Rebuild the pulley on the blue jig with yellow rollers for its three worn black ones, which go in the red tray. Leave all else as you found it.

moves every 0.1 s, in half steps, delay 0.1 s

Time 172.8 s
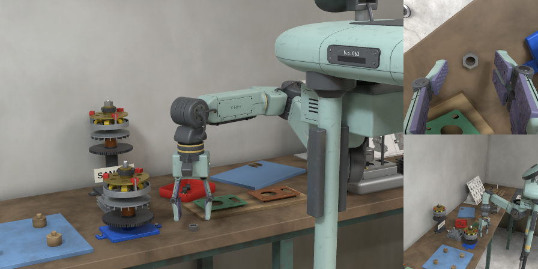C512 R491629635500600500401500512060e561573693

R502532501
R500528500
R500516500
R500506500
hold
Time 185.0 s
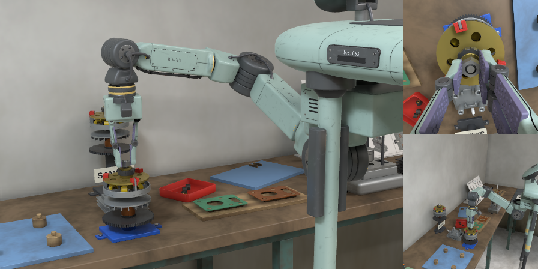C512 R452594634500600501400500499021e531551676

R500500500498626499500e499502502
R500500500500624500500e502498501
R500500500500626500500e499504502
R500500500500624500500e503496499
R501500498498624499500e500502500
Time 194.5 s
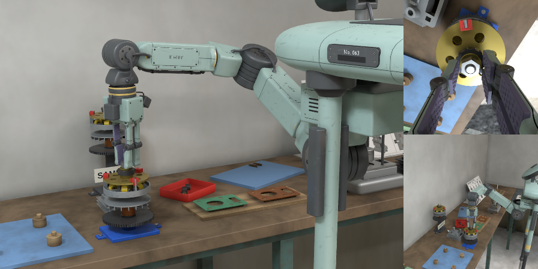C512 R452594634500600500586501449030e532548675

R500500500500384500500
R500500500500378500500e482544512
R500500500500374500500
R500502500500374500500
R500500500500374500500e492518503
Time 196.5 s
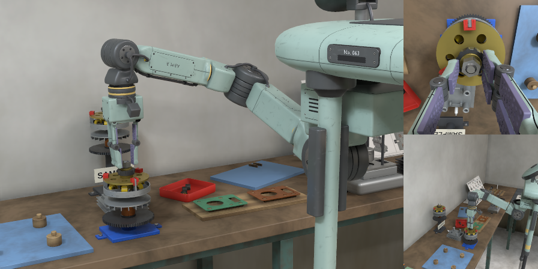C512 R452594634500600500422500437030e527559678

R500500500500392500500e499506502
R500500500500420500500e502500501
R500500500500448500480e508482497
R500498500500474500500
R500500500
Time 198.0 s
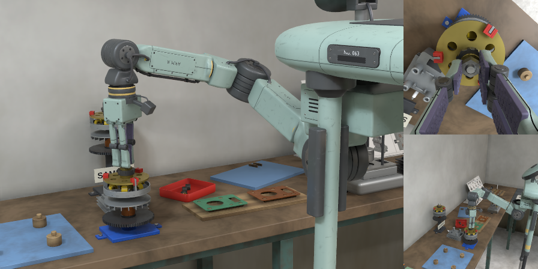C512 R452594634500600500437500423021e529555677

R500500500500626500500e512470492
R500500500500624500500e506484496
R500500500500624500500e503496499
R500500500500626500500e500500500
R500500500500626500500e498510504
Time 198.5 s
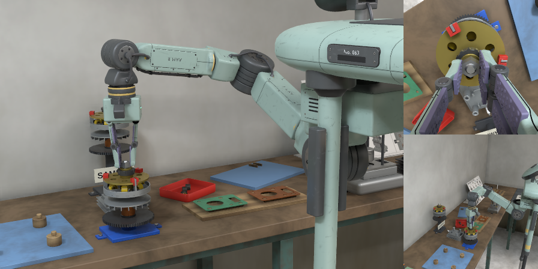C512 R452594634500600500402500521021e531551675

R500500500500626500500
R501500498500624500500e502502501
R501500498500624500500e502498501
R501500498498624499500e498506504
R501500498498624499500e502498501
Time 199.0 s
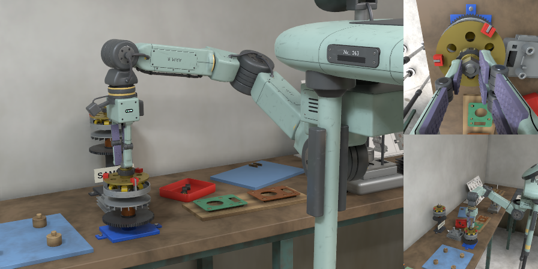C512 R452594635500600500475500597021e531551676

R501500498498626499500e499506502
R501500498498626499500e503498499
R501500498498626499500e499506502
R501500498498624499500e502498501
R501500498498626499500e498506504
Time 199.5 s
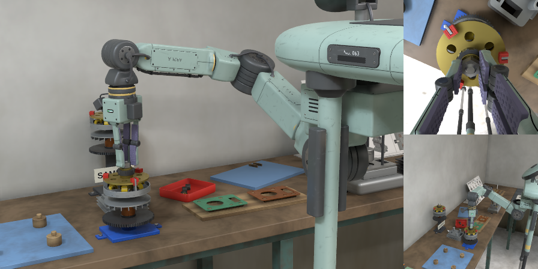C512 R452594635500600500575500566021e531551676

R501500498500624500500e501504503
R501500498500624500500e499508502
R501500498500626500500
R501500498500618500500e509482495
R501500498500606500500e502496501
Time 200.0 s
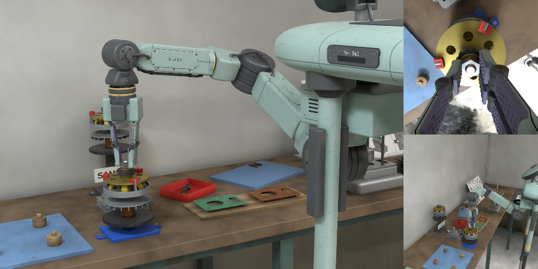C512 R452595635500600500594500465021e532549675

R501500498500580500500
R501500498500552500500
R501500498499526502500
hold
hold
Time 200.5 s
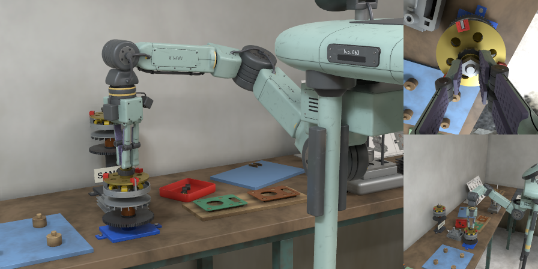C512 R452595635499600500571501429021e532548675

R500500500500500500510
R500500500500500500509
hold
R500500500
R500500500500492500500
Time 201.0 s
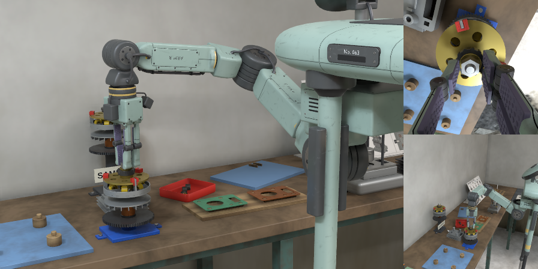C512 R452595634500600500571501429031e532548675

R500500500500464500500
R500500500500430500500e489530510
R500500500500404500500
R498502499500388500500
R498500499500382500500
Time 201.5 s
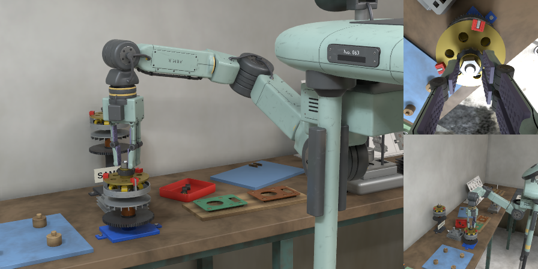C512 R452595634499600500599501484030e530554677

R500500500500380500500
R500500500500380500500
R500500500500378500500e495512502
R500500500502380501500
R500500500502382501500e503494499
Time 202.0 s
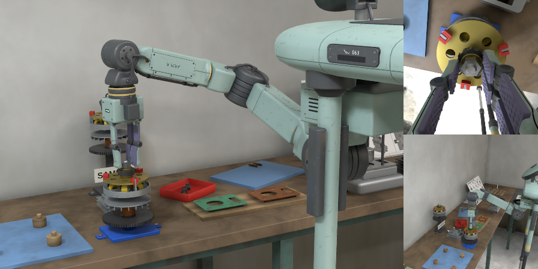C512 R452594634500600500563500578030e527560678

R500502500500378500500
R500500500500378500500e503494499
R500500500500382500500e503496499
R500498500500378500500
R500500500500380500500e500500500
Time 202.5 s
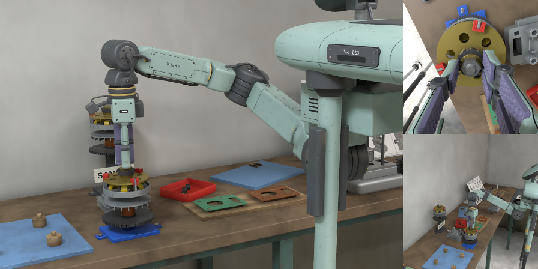C512 R452594634500600500463500593030e527560678

R500502500500378500500
R502500501500382500500e504492500
R501500498500380500500e501496498
R500498500500386500500e501496498
R500500500500396500500e503496499
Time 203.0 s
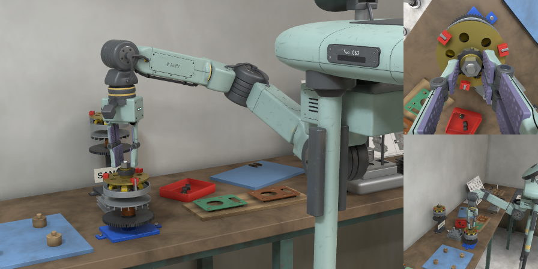C512 R453594634501600500401501514030e527559678

R499500502500424500500
R500500500500450500480
R500500500500476500500
hold
R500500500
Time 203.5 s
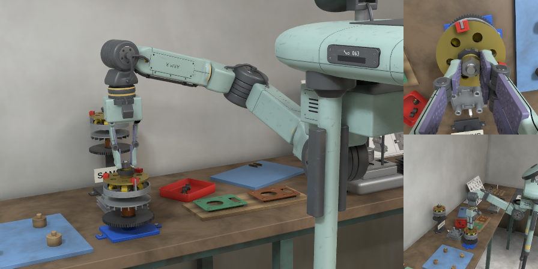C512 R452595634500600500404501474022e527560678

R500500500500500500500
hold
R500500500500506500500
R500500500500536500500
R500500500500570500500
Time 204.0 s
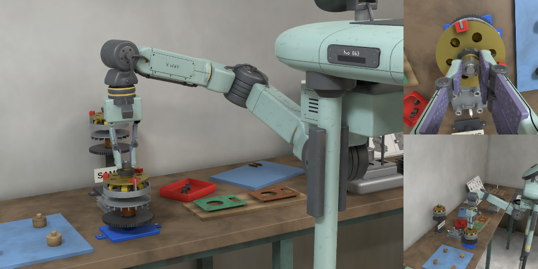C512 R452595634500600500402501483021e527559678

R500500500500598500500
R500500500500612500500
R500500500500618500500
R500500500500620500500e511476494
R501500498500620500500e508486497
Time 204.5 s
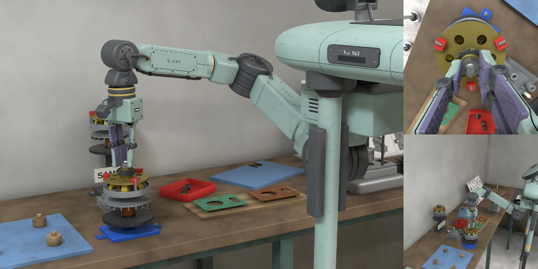C512 R452595634500600500430500571021e530552676

R501500498500618500500e502498501
R501500498500620500500e502498501
R501500498500622500500e499504502
R501500498500618500500e502500501
R501500498498620499500e500502500
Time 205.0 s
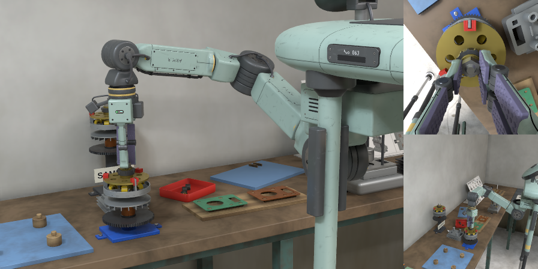C512 R452595635500600500526500597021e531551676

R501500498498622499500e502500501
R501500498498618499500e499504502
R501500498500622500500e502500501
R501500498500620500500e499504502
R501500498498618499500e502500501
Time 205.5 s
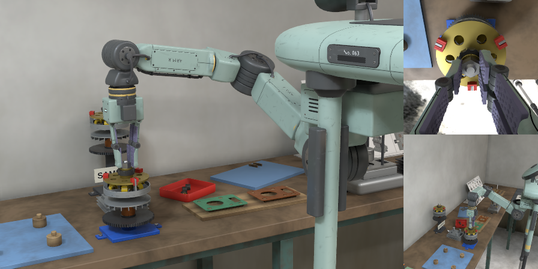C512 R452595635500600500597500524021e531551676

R501500498498618499500
R501500498500612500500e503494499
R501500498500604500500e500500500
R501500498500576500500
R501500498500552500500
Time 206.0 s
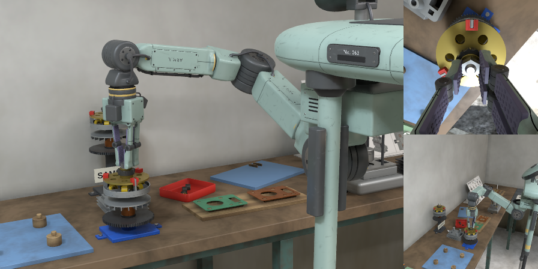C512 R452595635500600501579501438021e532549675

R500500500498526499500
hold
hold
R501500498500502500512
hold
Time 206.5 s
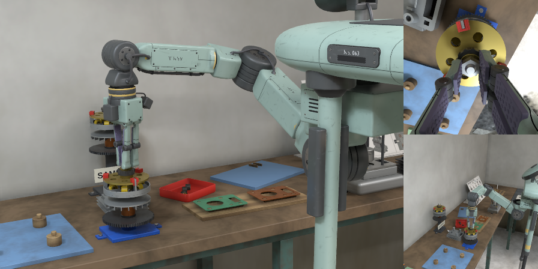C512 R452595634500600500572500430023e532548675

R500500500
hold
R499498502
R500488500
R500472500500500500536
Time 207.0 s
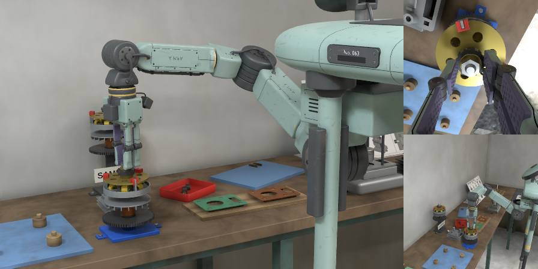C512 R452594634500600500571500430034e532548675

R501454498500498500500
R505442498499494502500
R525440493500478500500
R549446489500460500500
R574462480500438500500e536506522
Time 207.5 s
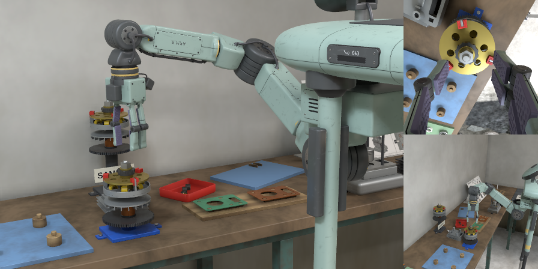C512 R457581633500600500581500441066e535543673

R587476477500426500500e539520530
R587486477500424500500e535526531
R579490480501432498500e528526525
R557494486501450498500
R534496491499468497500
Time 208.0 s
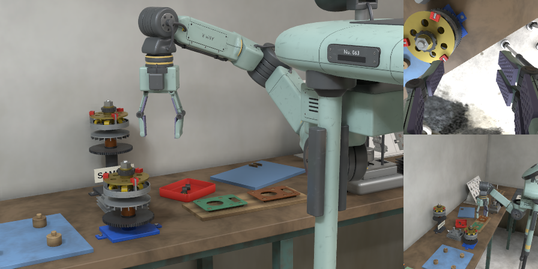C512 R477576628499600500600501496070e544548680

R516498494
R505500498
hold
R500502500500500500500
hold
R500500500
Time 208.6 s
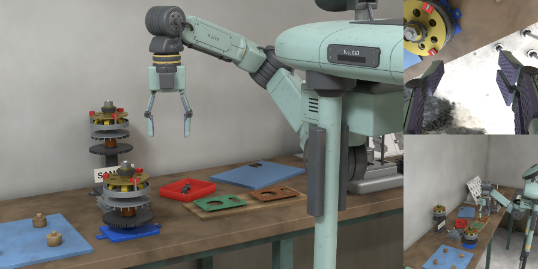C512 R479576628499600500600501502070e544549681

hold
hold
hold
hold
hold
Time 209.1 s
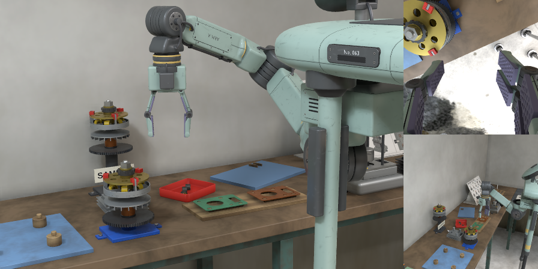C512 R479576628499600500600501502070e544549681

hold
hold
hold
hold
hold
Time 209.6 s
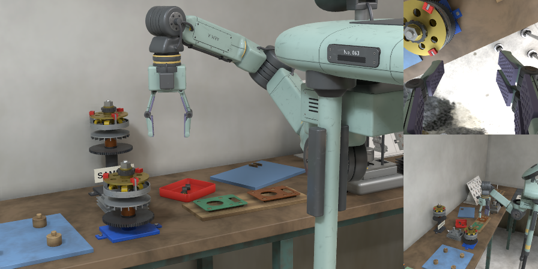C512 R479576628499600500600501502070e544549681

done
